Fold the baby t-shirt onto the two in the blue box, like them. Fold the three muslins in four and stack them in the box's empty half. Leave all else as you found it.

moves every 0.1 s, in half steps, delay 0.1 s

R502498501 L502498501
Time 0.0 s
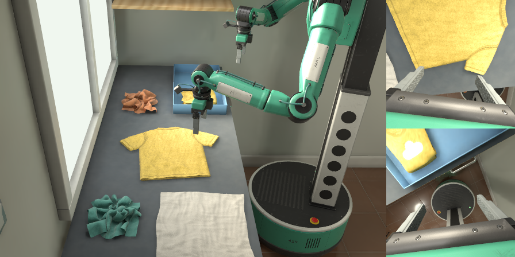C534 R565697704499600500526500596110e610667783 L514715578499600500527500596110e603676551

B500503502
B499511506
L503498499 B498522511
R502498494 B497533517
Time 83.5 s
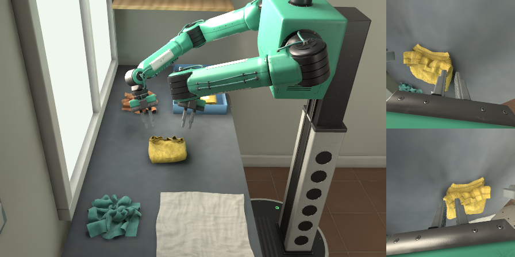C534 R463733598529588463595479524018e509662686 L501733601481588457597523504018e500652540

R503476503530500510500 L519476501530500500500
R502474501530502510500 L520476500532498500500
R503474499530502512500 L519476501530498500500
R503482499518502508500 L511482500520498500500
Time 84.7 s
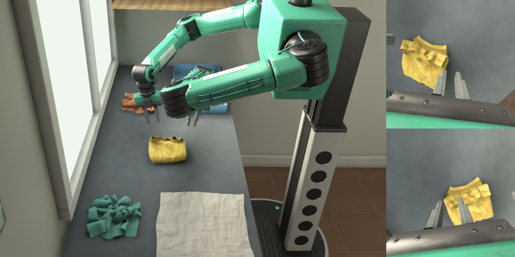C534 R467727597515599492599485496040e503653683 L506726593482598487595521523019e497651514

R521500491508532506500 L505498452509480499516
R518500492508532506500 L505498452511478500500
R518500492507532505500 L505498452511476500515
R519500491507530505500 L504498454511476500500
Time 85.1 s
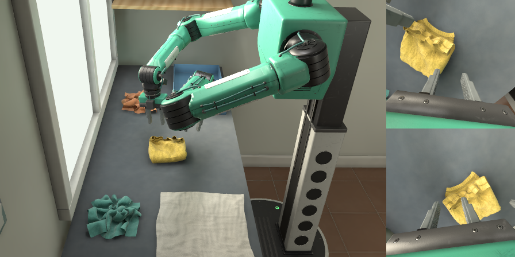C534 R471727596509599495595490471046e503654683 L506726583484598492590518540055e498652500

R516500492507530505500 L503498456511478500503e516502440
R516500492505530504500 L502498458512478498500e519500439
R516502494505530504500 L504498458512476498500e522504442
R514502493505528504500 L504500460512474498500
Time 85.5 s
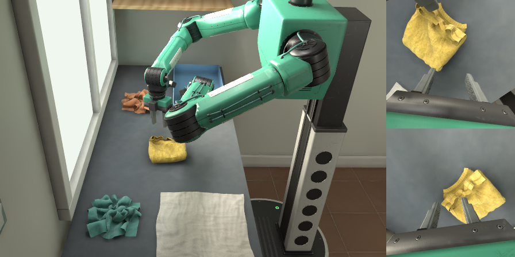C534 R474728594505600497586494449046e504655682 L507725574485599498582513556064e502653487

R515502491506528502500 L501500461512474498500
R514502493504528502500 L497500460512474496500
R514502493503528503500 L497500460512474496500
R513502495503528503500 L494502463512474496500
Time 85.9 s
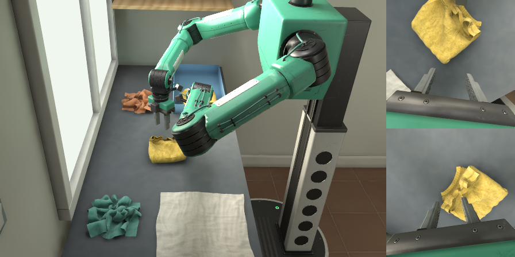C534 R476729593503600499573498432046e504657681 L506726565487599504569506572064e508655473

R513502495501526503500 L491504464512472496500
R510504496501526503500 L491504464513472495500
R510504496502526501500e500504496 L489504463513472495500
R509502493502526501500 L487504464513470495500
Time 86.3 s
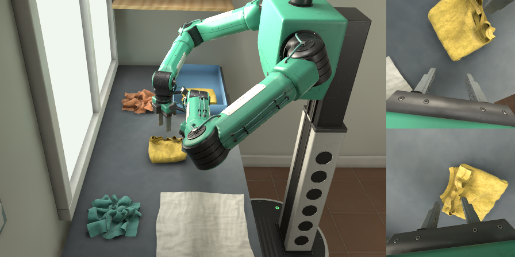C534 R479730592501600500558500418046e505660680 L504727557489599511552496585064e516656461

R509502495500524500500 L486506466512470492500
R510504496500524500500 L483506467512470492500e531494461
R508506497500524500500 L481506468514470493500e531492463
R509508495499522502500 L481506468515468491500
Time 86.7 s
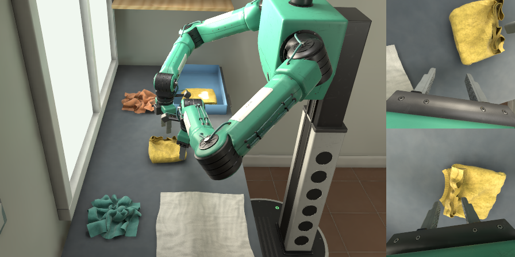C534 R480730590501600500542500409046e505661679 L500728549491598519531485594064e524656452

R509508495499522502500 L479508467514468488500
R506508496500522500500 L478508469514468488500
R505510498500522500500 L477508471514468488500
R508512497500522500500 L477508471514468488500
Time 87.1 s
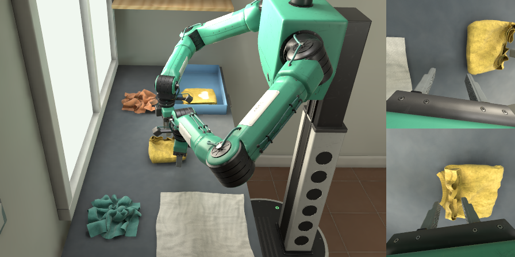C534 R481733589501600500526500403046e506664679 L495730542494596527506473596064e531655444

R506512496500518500500 L478508476514470488500
R503506499502512501500 L488506486508480492500
L497500497
R503498503500500500500
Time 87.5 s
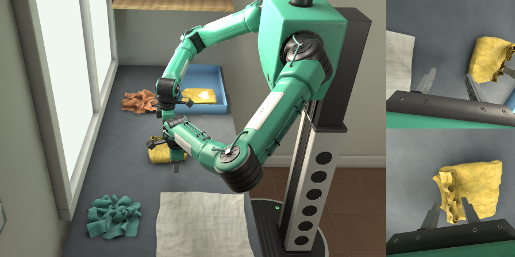C534 R482735589500600501514501401046e507667678 L491732538495594534487466593064e536656441

L502498501
hold
hold
L503498503
R501500503
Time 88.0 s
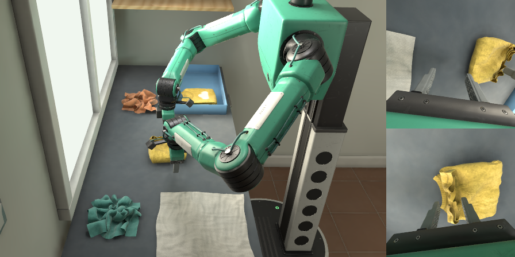C534 R482735589501600501514501401046e507667678 L491732538495594533487466593064e536655441

hold
hold
hold
R502504501500500500496
R502512501
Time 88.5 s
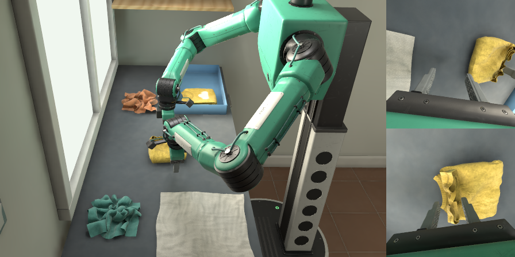C534 R482735589501600501515501401046e508667678 L491732538495594533487466593064e536656441

R502520501499500502500
R502522501
R502524501
R500522500
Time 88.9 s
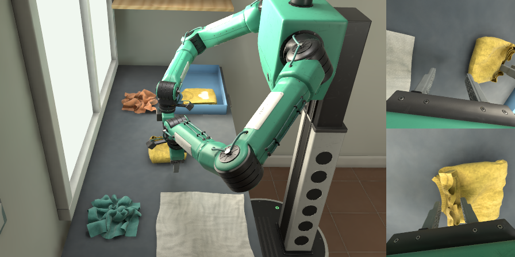C534 R482739589500600500514500401042e508668677 L491732538495594533487466593064e536656441

R500520500
R502516501
R502508501
hold
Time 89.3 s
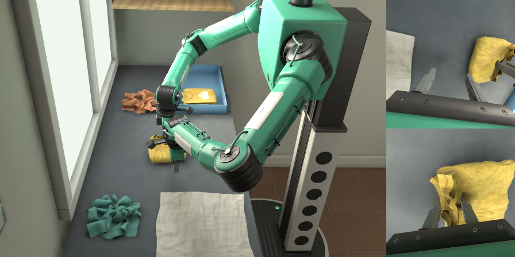C534 R482744589500600500515500401042e509670676 L491732538495594533487466593064e536656441

R502498501
R502498501497500501486
hold
R502498501500500500500
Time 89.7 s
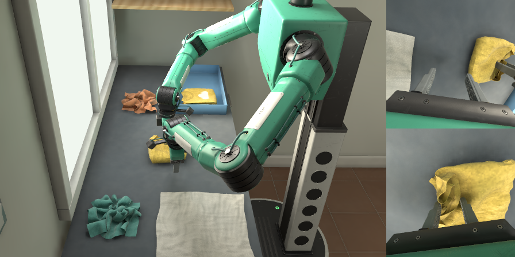C534 R482744589500600500514500401032e509670677 L491732538495594533487466593064e536656441

hold
hold
R501498503500500500490
R501498503500500500490
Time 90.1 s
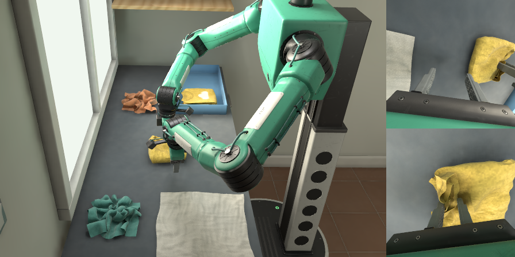C534 R482744589500600500515500401028e509670676 L491732538495594533487466593064e536656441

R502498501500500500496
hold
hold
hold
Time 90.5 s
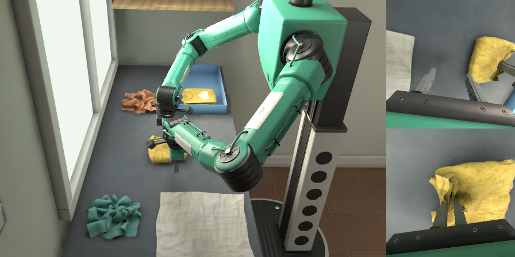C534 R482744589500600500515500401014e509670676 L491732538495594533487466593064e536656441

R501498503500500500493
R501498503500500500493
R502498501499500502495
hold
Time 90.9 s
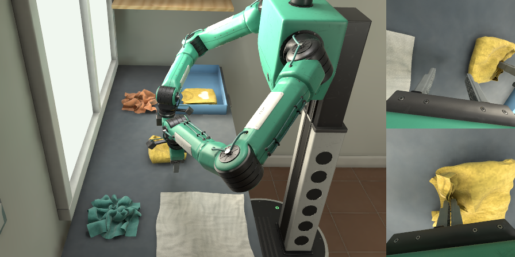C534 R482744589500600500515500401004e509670676 L491732538495594533487466593064e536656441

R502500501500500500500
hold
hold
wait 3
R501494503487500499500
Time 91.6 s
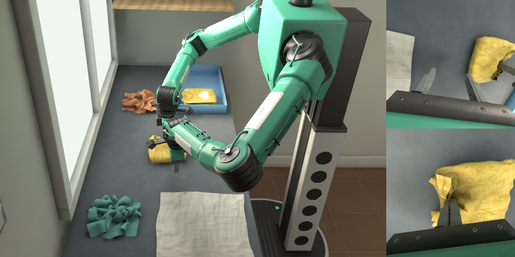C534 R482744589500600500515500401002e509670676 L491732538495594533487466593064e536656441

R502490505476500496500
R502492510471500497500
R501492507469500496500
R501494507469502496500
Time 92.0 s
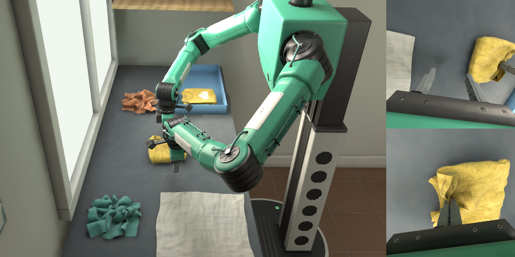C534 R482743589502599486515486402002e513671683 L491732538495594533487466593064e536656441

R502494505469502496500
R502496505471500497500
R502496505471500497500
R501498507469500496500
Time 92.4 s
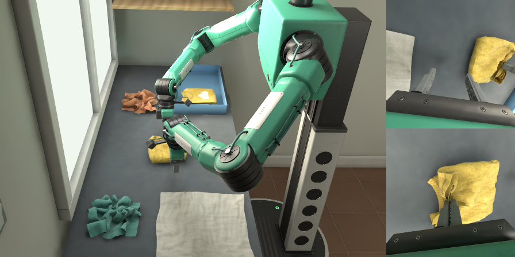C534 R482742591505593464513464408002e520672692 L491732538495594533487466593064e536656441

R502500505469500496500
R500500504469500496500
R500500506471500497500
R502502505471500497500
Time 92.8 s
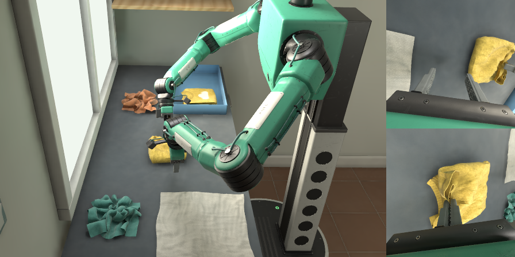C534 R482742592508583444512444418002e527674698 L491732538495594533487466593064e536656441

R502502505471500497500
R500502504469500496500
R500504504469500496500
R500506504469500496500
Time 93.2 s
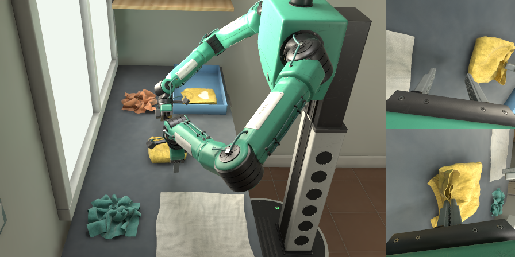C534 R481743593510568428510427433002e534678701 L491732538495594533487466593064e536656441

R500506504473500497500
R501504503483502499500
R502500501
R503498499498500499500
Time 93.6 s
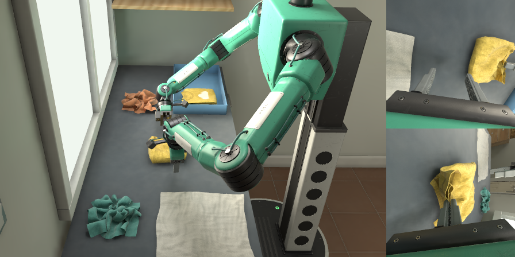C534 R481744594511553416508415447002e540684700 L491732538495594533487466593064e536656441

hold
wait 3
R503498499
hold
R503498499
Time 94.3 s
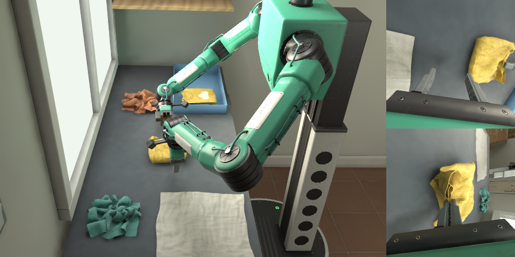C534 R481744594512553416507415448002e541684700 L491732538495594533487466593064e536656441

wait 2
R500500504
R498502510
R496504514500498500500
R497502512
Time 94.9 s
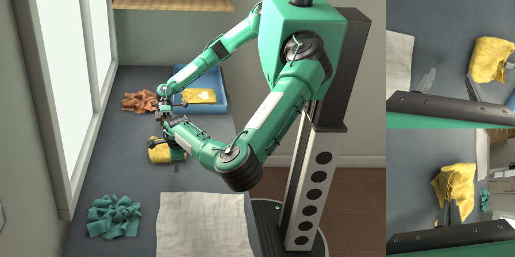C534 R481744594512553416508415448002e541684700 L491732538495594533487466593064e536656441

R498500510
R498500510502500501510
R500498511502500501508
R501496509502500501510
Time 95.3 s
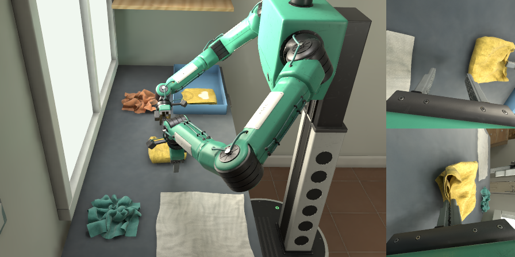C534 R480745597512553416508415447006e541684700 L491732538495594533487466593064e536656441

R501496509
R500494511504500500500
R500492515506500500500
R501488518508500501500
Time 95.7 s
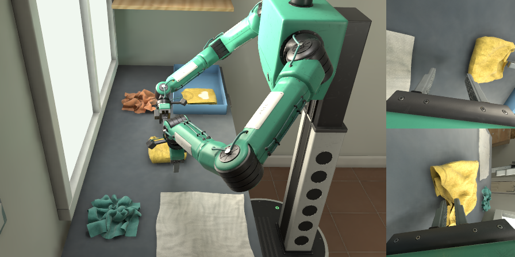C534 R480745599512555417508416446016e540683702 L491732538495594533487466593064e536656441

R500486522510500502500
R499482523510500502506
R500480526512500503500
R502478527514500502508
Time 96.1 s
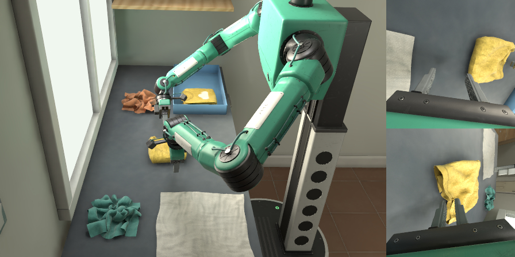C534 R479742603511561421509420440022e540678705 L491732538495594533487466593064e536656441

R503476525516498504500
R507474525516498504506
R512470524517496507500
R515468526520494508500
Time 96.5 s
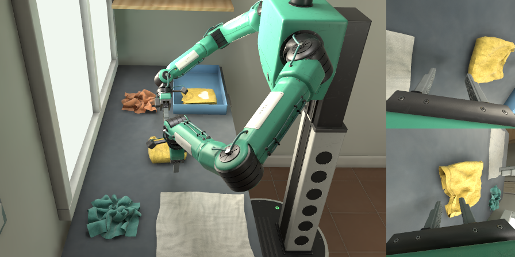C534 R480737609510569429511428432036e539672710 L491732538495594533487466593064e536656441

R518464525522492509500
R520460524521490511500
R524458525523488512500e492458518
R522460524524488510500e489460515
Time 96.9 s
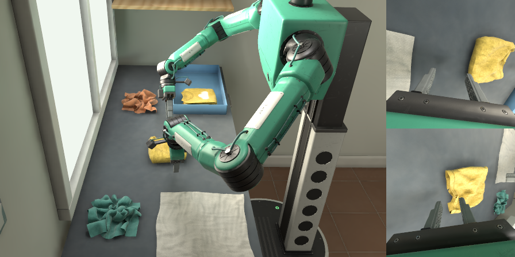C534 R483730615508580441520441422036e539663716 L491732538495594533487466593064e536656441

R502498501500500500500
hold
hold
hold
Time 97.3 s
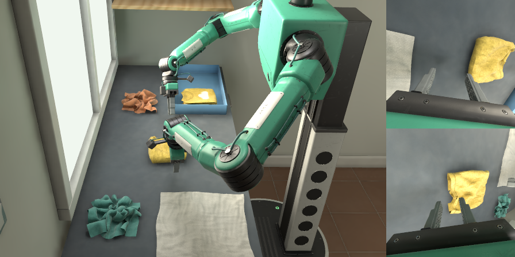C534 R485728615508583444524444420036e539661717 L491731538495594533487466593064e536656441

hold
R503498499
Re502508496
hold
Re507518494
hold
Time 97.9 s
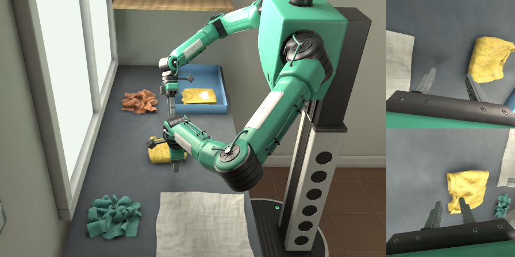C534 R485727615508583445524444420036e539662717 L491731538495594533487466593064e536655441

hold
hold
hold
hold
Re507516494
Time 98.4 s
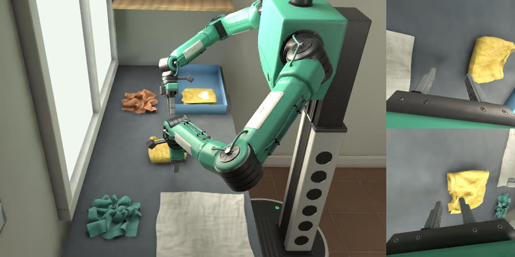C534 R485728615507583444524444420036e540664716 L491732538495594533487466593064e536656441

R503498499e519538486
Re527552481
Re530556476
Re531558472
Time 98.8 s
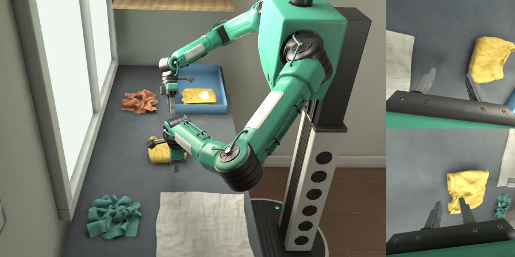C534 R485728615507583444523444420036e544670714 L491732538495594533487466593064e536656441

Re531560467
Re531560463
Re531560457
Re529560451
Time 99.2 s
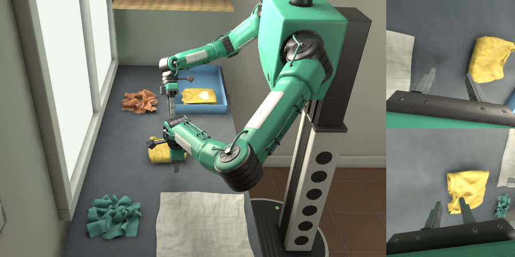C534 R485727615507583444523444420036e551683708 L491732538495594533487466593064e536656441

Re528556449
hold
Re502512486
hold
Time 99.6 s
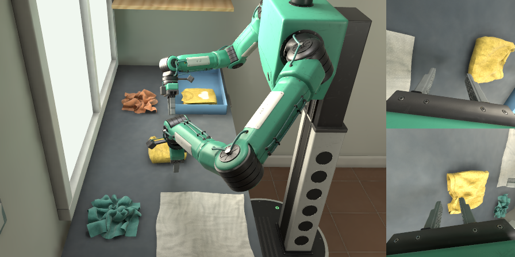C534 R485727615507583444523444420036e557693699 L491732538495594533487466593064e536655441

hold
R503498499
hold
R502496494497500501500
R503492488493502501500
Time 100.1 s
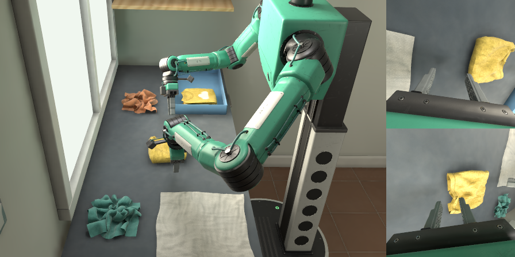C534 R485727615507583444523444420036e557694699 L491732538495594533487466593064e536656441

R501488481488504504500e504502500
R500482474481504505500e507500503
R500476468476506505500e512502503
R498470462474510506500e517504501
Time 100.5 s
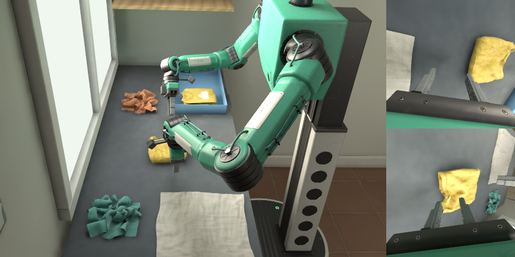C534 R485725610504576435523436426036e559694699 L491732538495594533487466593064e536656441

R497462460468512508500e519506501
R496452457462516508500e523506503
R493444460460520507500e524506504
R490436466458522506500e529504503
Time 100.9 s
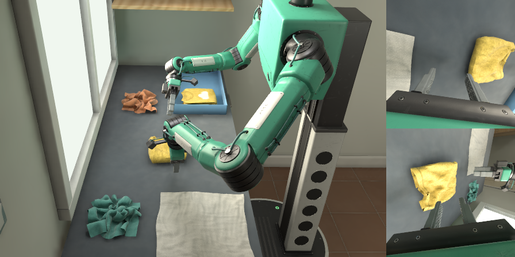C534 R484716601492557419520421442036e563695700 L491732538495594533487466593064e536656441

R488430471454526507500e531504504
R484424480452530506500e533504505
R479420493451534503500e535506504
R473420508452538502500e538504503
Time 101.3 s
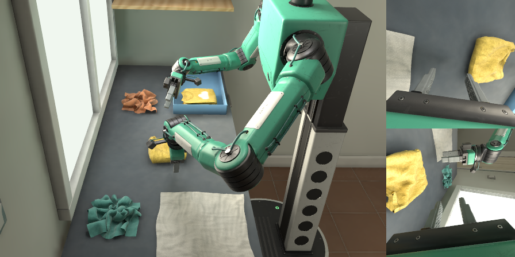C534 R480700596473527408514406469036e570696701 L491732538495594533487466593064e536656441

R470424524451544497500e540502504
R468430541452548495500e542502504
R466440555454550492500e540502504
R466452570456552486500e540502502
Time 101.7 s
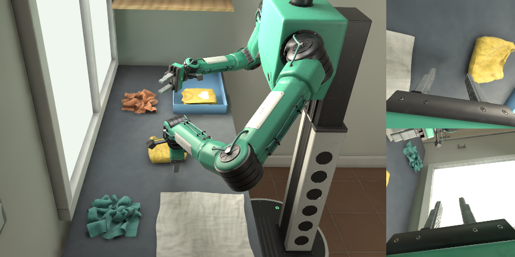C534 R473685603443496418506400501036e578696703 L491732538495594533487466593064e536656441

R469466585458556482500
R473480597459558479500e541500500
R478494604463558474500e538500498
R484510606465556470500
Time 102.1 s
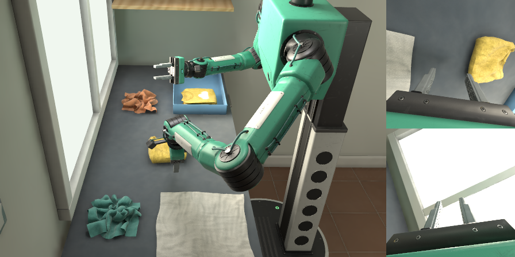C534 R466679622414486451498405531036e587695704 L491731538495594533487466593064e536655441

R490524606465556464500
R502536600465554459500e519502497
R512546590468548456500e519508491
R525554575470542453500e514508488
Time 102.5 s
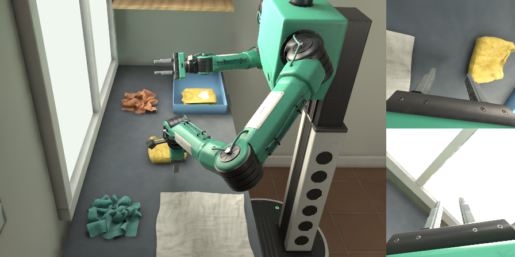C534 R465685644401505490490418557036e594694705 L491732538495594533487466593064e536656441

R536558558471538449500e508506490
R547560539475530446500e505508489
R555560523477522447500e502508490
R563554511480516448500e501508492
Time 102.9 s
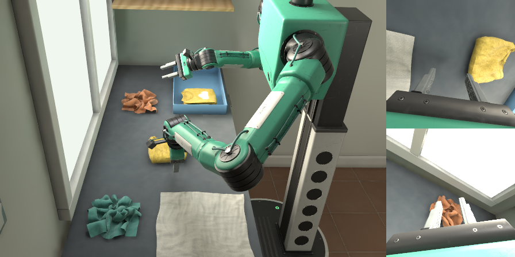C534 R473698655410543509478438575036e597695703 L491732538495594533487466593064e536655441

R567546500483512452500e499506491
R568538492484506454500e499506491
R566532486487502458500e499506493
R563524485490500461500e496504494
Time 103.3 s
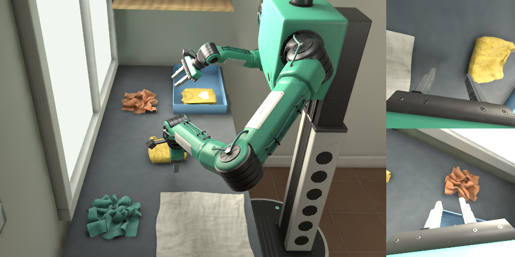C534 R487708655432573507465459584036e598696702 L491732538495594533487466593064e536656441

R558518485490498466500e496504494
R550512488493496471500e498504495
R543508490494496478500e497504497
R536504491496496483500e499504497
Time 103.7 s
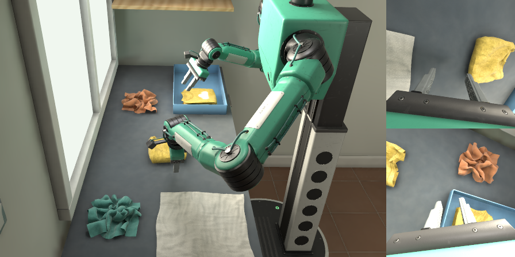C534 R499712652451587501455473585036e599697701 L491732538495594533487466593064e536655441

R526502494496498488500
R514500497499498493500
hold
R503500499
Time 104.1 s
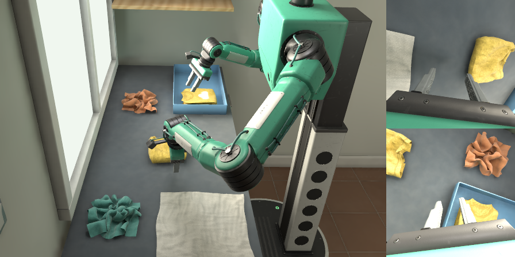C534 R504713651457591498451479585036e599697700 L491732538495594533487466593064e536656441

hold
hold
R502498501 L498502510504500500492
L493508521508502501484
L490512530512504503500
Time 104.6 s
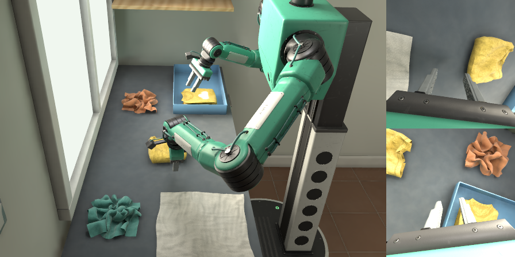C534 R504713651458591498451479585036e599697700 L491732540495593535487464593048e536656441

L488512534514504502496
L488514534514502502500
L488514534514502502500
L490516535513504501500
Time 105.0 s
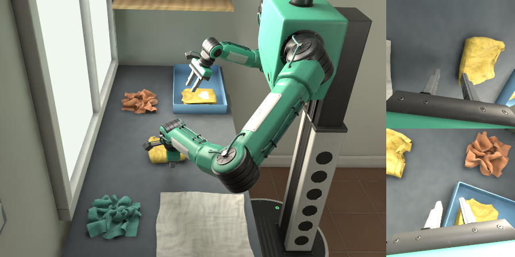C534 R504713651458591498451479585036e599697700 L488735547495589545490455589044e535660444

L490516535513504501500
L492516534512502503500
L495516528510500502500
L496514524508500501500
